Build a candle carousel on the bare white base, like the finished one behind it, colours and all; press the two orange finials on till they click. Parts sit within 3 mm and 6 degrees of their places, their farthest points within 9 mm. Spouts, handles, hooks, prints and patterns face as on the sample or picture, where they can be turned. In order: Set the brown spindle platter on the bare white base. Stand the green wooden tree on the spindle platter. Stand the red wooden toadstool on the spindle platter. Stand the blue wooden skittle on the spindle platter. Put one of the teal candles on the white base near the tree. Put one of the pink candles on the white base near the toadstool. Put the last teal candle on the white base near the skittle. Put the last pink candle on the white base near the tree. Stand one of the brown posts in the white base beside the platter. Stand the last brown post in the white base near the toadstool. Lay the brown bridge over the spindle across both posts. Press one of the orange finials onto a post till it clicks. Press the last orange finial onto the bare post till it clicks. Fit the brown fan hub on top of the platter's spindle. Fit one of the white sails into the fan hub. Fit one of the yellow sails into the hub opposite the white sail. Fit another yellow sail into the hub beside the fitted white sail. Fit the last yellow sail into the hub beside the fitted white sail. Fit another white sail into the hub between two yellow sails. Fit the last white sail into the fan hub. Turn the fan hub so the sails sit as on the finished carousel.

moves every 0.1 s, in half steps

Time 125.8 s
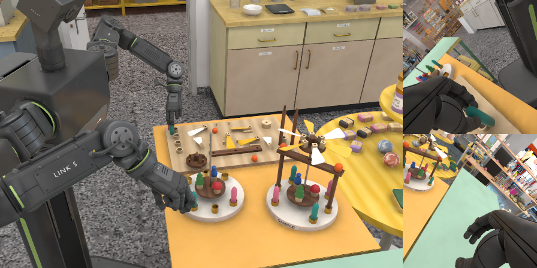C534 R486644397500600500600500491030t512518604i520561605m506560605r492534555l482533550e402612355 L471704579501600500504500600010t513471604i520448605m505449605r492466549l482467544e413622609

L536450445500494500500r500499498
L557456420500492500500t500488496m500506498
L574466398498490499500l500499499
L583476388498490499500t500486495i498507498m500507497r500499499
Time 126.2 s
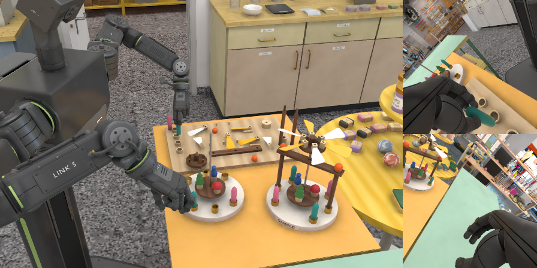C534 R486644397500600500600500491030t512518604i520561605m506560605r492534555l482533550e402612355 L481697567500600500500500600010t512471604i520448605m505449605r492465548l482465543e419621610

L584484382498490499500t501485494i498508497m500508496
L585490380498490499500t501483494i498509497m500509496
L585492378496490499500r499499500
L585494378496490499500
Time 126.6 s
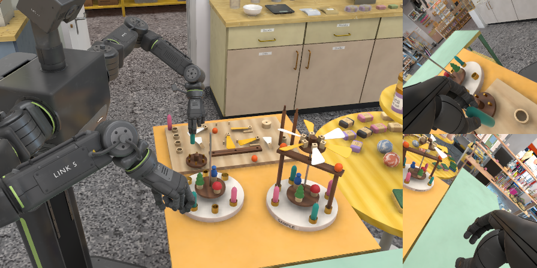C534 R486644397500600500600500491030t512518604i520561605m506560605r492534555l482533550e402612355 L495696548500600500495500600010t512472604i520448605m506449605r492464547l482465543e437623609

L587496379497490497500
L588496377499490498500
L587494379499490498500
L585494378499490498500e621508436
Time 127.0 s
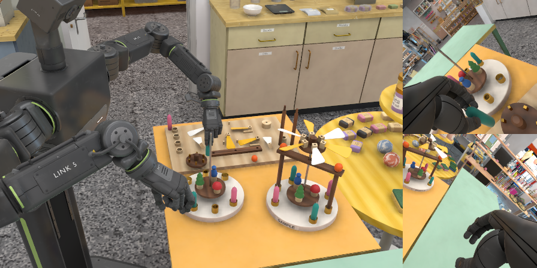C534 R486644397500600500600500491030t512518604i520561605m506560605r492534555l482533550e401612355 L509695528500600499490501599010t512471604i520448605m506449605r491464547l482465543e457626602

L579496385499488498500
L571502401499490498500
L554514425499492498500
L534530453
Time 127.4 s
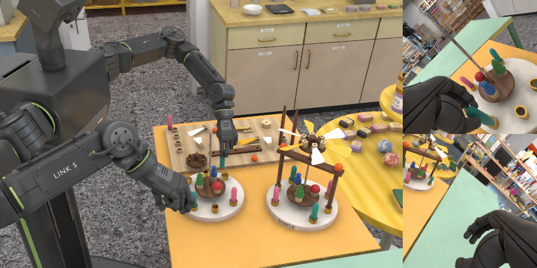C534 R486644397500600500600500491030t512518604i520561605m506560605r492534555l482533550e401612355 L520696513500600498485502599010t512471604i520448605m506449605r491464547l482465543e473627592

L517534476
hold
Lt501486495i499507498m499507497
Lt500488496i499506498m499506497
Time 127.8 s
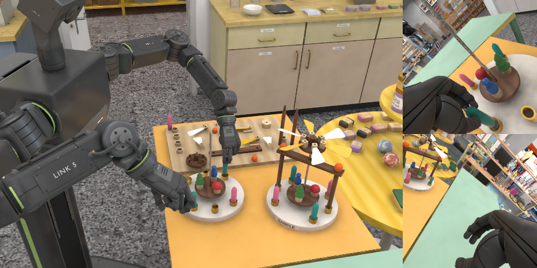C534 R486644397500600500600500491030t512518604i520561605m506560605r492534555l482533550e401612355 L521700511501600498484502599010t512472604i520448605m505449605r491464547l482465543e476629588

Lm499506498
hold
L498500499
L498504499499500502500
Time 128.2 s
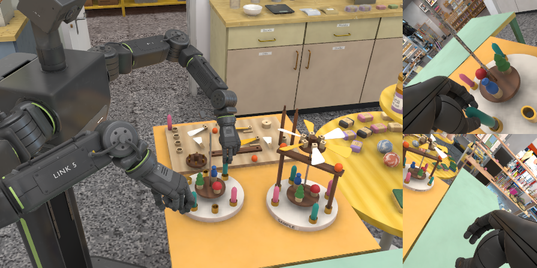C534 R486644397500600500600500491030t512518604i520561605m506560605r492534555l482533550e401612355 L521700511501600498484502599010t511472604i520448605m505449605r491464547l482465543e476629588

L500508500501500502500
L500510500
L500512500501500502500
L498512501
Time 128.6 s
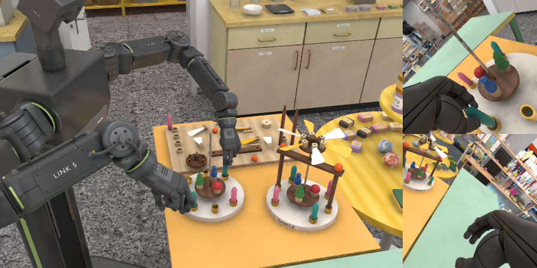C534 R486644397500600500600500491030t512518604i520561605m506560605r492534555l482533550e401612355 L522702511499600499484501599010t511472604i520448605m505449605r491464547l482465543e477629588

L498512501
L498512501
L498512499
L498514499
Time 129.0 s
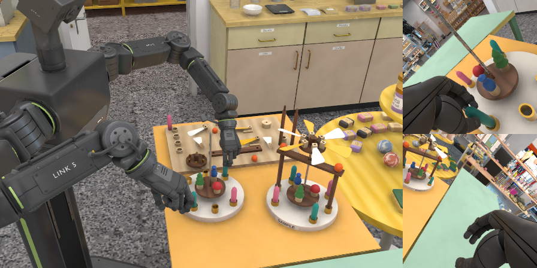C534 R486644397500600500600500491030t512518604i520561605m506560605r492534555l482533550e401612355 L522704511499600499484501599010t511471604i520448605m505449605r491464547l482465543e477630587

L498518499t501487496i499507498m500507497
L498520501t502485495i499508497m500508496
L498522501t502484494i499509497m500509496
L497524503
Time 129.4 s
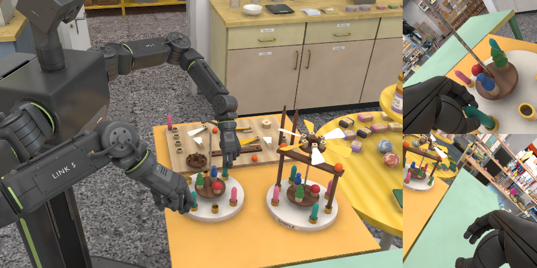C534 R485644397500600500600500491030t512518604i520561605m506560605r492534555l482533550e401612355 L522705510500600498484501599009t511471604i521449605m505450604r491464547l482465543e478631587

L497526503t502483494m500508497
L499498502500500500500
Lt504483494i498507498
L499496504
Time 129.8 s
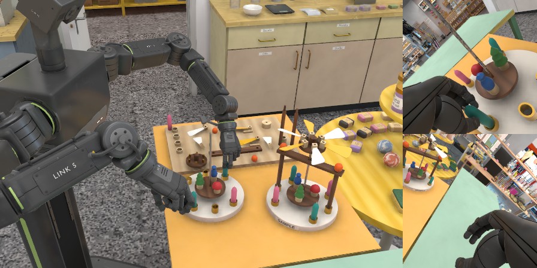C534 R486644397500600500600500491030t512518604i520561605m506560605r492534555l482533550e401612355 L522705510499600498484501599009t511471604i521449605m505450605r491464547l482465543e478631586

hold
hold
L498498501
L498500501t502484494
L497504503t503481493i498510497m500510496
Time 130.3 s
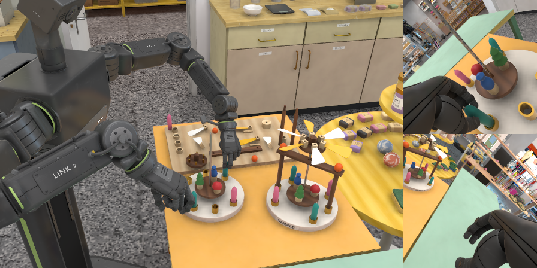C534 R486644397500600500600500491030t512518604i520561605m506560605r492534555l482533550e401612355 L522705511499600498484502599009t511471604i521448605m505450605r491464547l482465543e478631587

L497508503499500502500t503480492i498511496
L497512503m500510495
L497516503t503478490i497512495m499512494
L496518505499500502500t504475489i497513495m499513494
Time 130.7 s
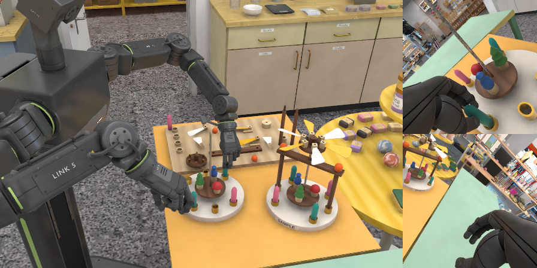C534 R485644396500600500600500491030t512518604i520561605m506560605r492534555l482533550e401612355 L522706511499600498484502599008t511470604i521449605m505450604r491464547l482465543e478632587

L496522505t505472486i497514494m499514493
L498526506499500502500
L498530506i497514495m500514494
L498530506499502504500
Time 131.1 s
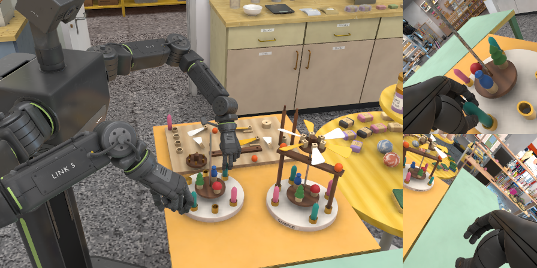C534 R485644396500600500600500491030t512518604i520561605m506560605r492534555l482533550e402612355 L522707511499600497484503599006t511466602i523446605m505450605r491464547l482465543e478632586

L496532507
L496530507
L494530507499500502500
L494526507
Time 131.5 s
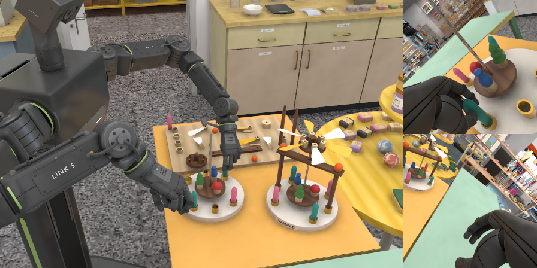C534 R485644396500600500600500491030t512518604i520561605m506560605r492534555l482533550e402612355 L522708511498600495484504599004t512464601i523445606m505450605r491464547l482465543e478633586

L494518507t504479489
L494514507
L495508505
L495504505
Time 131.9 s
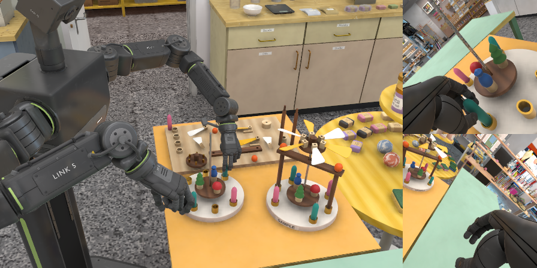C534 R486644396500600500600500491030t512518604i520561605m506560605r492534555l482533550e402612355 L522708511498600495484504599004t512464601i523444606m505450605r491464547l482465543e477633587

L495502505
hold
hold
hold
L495506505
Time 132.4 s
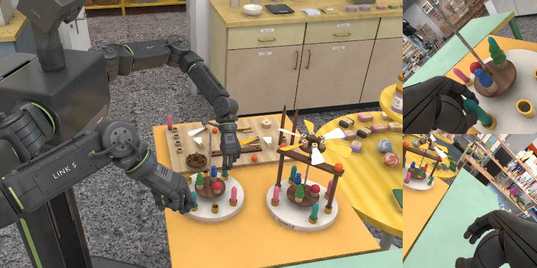C534 R486644397500600500600500491030t512518604i520561605m506560605r492534555l482533550e401612355 L522708511498600496484504599005t512464601i524444606m505450605r491464547l482465543e477633587

L496510505499500504500t503480491m499513493
L498514506
L498518506496500505500
L500522506496500505500
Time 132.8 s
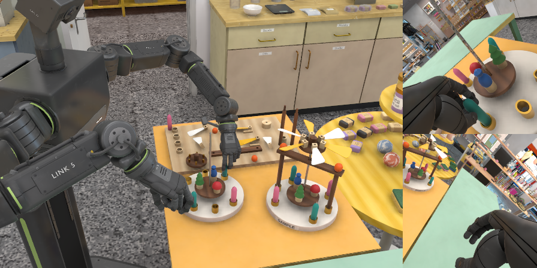C534 R485643397500600500600500491030t512518604i520561605m506560605r492534555l482533550e401612355 L521708512496600494484505599001t512463601i523443606m504456602r491464547l482465543e477634587

L500526506496500507500t504483491m501506497
L502528507t504484492i494518494m501504498
L500532506498502506500t503485493
L500534508498502506500t503484493
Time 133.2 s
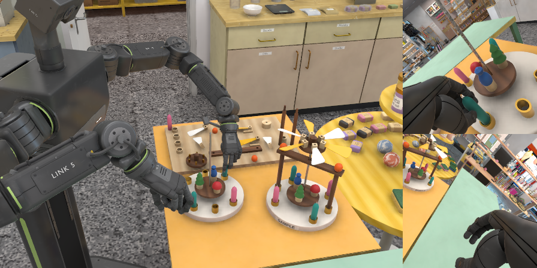C534 R485643397500600500600500491030t512518604i520561605m506560605r492534555l482533550e402612355 L522709512493599491484508598000t513461600i523441606m505457601r491464547l482465543e477635586

L498538508498502506500t503483492i495521493m500505497
L498536508498500506500t504483491i495522493
L498534506
L496530505
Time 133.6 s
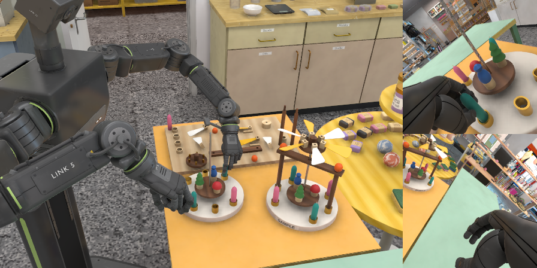C534 R485643397500600500600500491030t512518604i520561605m506560605r492534555l482533550e402612355 L522710513491599489484509598000t513460599i523440606m505457601r491464547l482465543e477637586

L497522503
L497516503
L498510501
L498506501
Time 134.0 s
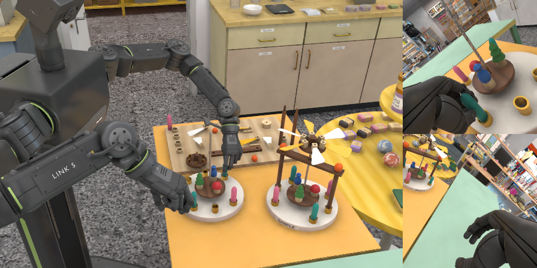C534 R485644396500600500600500491030t512518604i520561605m506560605r492534555l482533550e402612355 L522710513490599489484509598000t513460599i523440606m505457601r491464547l482465543e477637586

L498502501
L498498501
L498496501
hold
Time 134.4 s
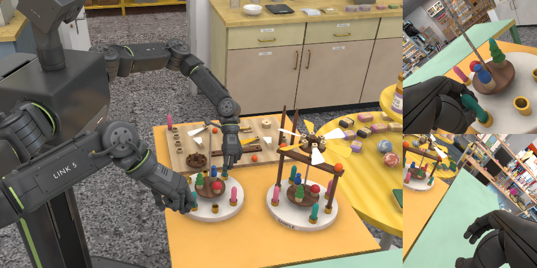C534 R486644397500600500600500491030t512518604i520561605m506560605r492534555l482533550e401612355 L522710513490599490484508598000t513460600i523440607m505457601r491464547l482465543e477637586

hold
L498498501500500500500
hold
L498498501
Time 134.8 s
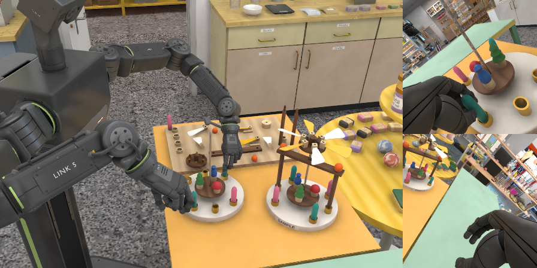C534 R486643397500600500600500491030t512518604i520561605m506560605r492534555l482533550e401612355 L522710513490599490484508598000t513461600i523440607m505457601r491464547l482465543e477636586

Lt503484492i495522493m500505498
hold
Lt502491496i497512497m500502499
L498498501t500499499i499501500m500500499
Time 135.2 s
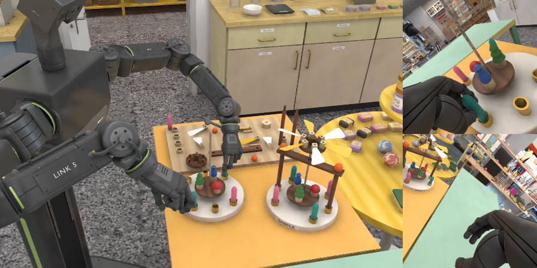C534 R486644397500600500600500491030t512518604i520561605m506560605r492534555l482533550e401612355 L522710513490599490484508598000t513461601i524440607m505457602r491464547l482465543e477636587

L498496501t500501500i499499500m500499500
Lt500501500i499499500m500498500
L498496499t500502500i499499500m500498500e505492497
L498496499t499502500i500498500m500497500
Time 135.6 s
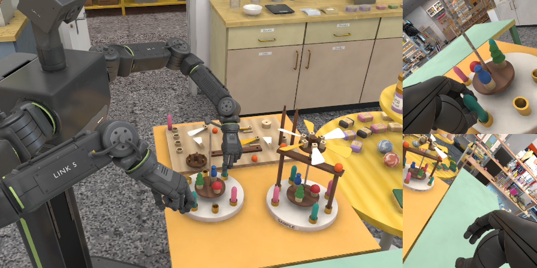C534 R486644397500600500600500491030t512518604i520561605m506560605r492534555l482533550e401612355 L522709513490599490484508598004t513463601i523437607m505455602r491464547l482465543e477636587

Lt499511502i499496499m500488502r500501502l500500501
Lt499514503i498498499m500484503r500501503l500502505
Lt500513503i497501499m500483503r501503504l500501504
Lt500509502i498505499m500486502r500501505l501502503
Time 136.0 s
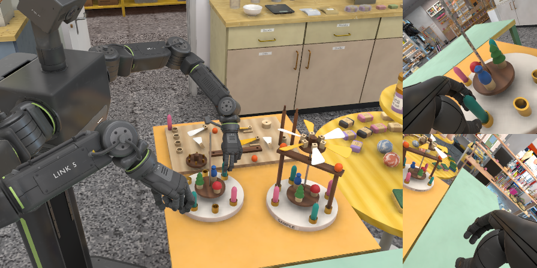C534 R486644397500600500600500491030t512518604i520561605m506560605r492534555l482533550e401612355 L522709513490599490484508598027t512476604i521435606m505439605r492466551l481467547e477635587

L498498499t500502501m500499501r500501505l501501504
L497490497503500497500
L493478496506500493500i499500500
L489468493511500491500m500505500
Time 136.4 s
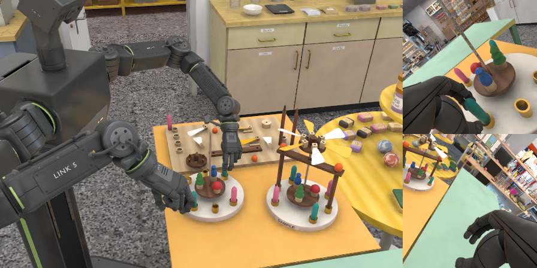C534 R486644397500600500600500491030t512518604i520561605m506560605r492534555l482533550e401612355 L522707513492599492484507598026t512477604i520438605m505440605r491467555l482468550e477634587

L488464491511500489500t501498500i500502500m500501500
L488464491511500489500t501489497i500507499m500505498r500499499l500499499
L488464491511500489500t500501500i500501500m500502500r500499500l500499500
L491474494508500492500t500502500i500502500m501500500
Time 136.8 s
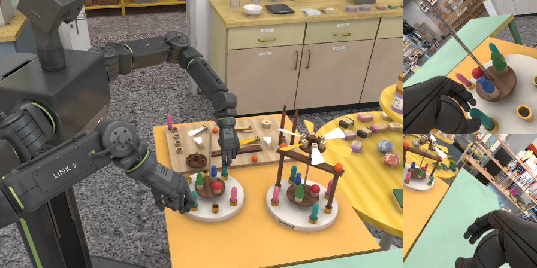C534 R486644397500600500600500491030t512518604i520561605m506560605r492534555l482533550e401612355 L520702511498600499484501599018t513473603i520441605m505444605r492466555l482467550e476630588

Lt501494498i500504499m500504499r500500499l500500499
Lt500503501i500501500m500501500r500500501l500501500
Lt500499500i500501500
Lt499506502i500500501m500498501
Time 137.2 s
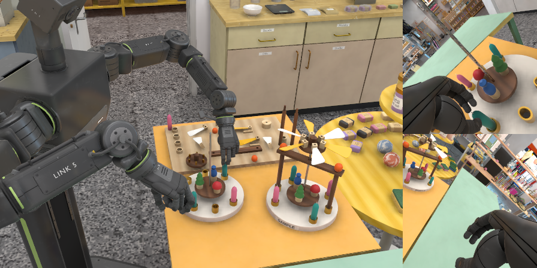C534 R486644397500600500600500491030t512518604i520561605m506560605r492534555l482533550e401612355 L520701511500600500484500599019t513475604i520443605m505444605r492466556l482468550e476629588

hold
Lt500498500i500504500m500504500
Lt500495500i500505500
L498500499i500505500
L498502499t500496500i500505500m500504500
